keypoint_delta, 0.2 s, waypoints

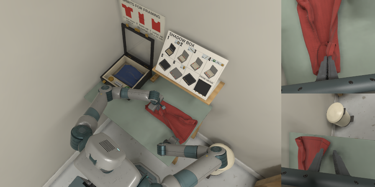R 133 1532 440, 42 81 41, -57 59 -57, 35. L 10 1468 693, 10 99 12, -63 15 -76, 3. Base. Camera 1565, -8 87 49, 100 9 0

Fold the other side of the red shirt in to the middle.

R502502500499500500499500500 L501501501503498503497500496 B500500500
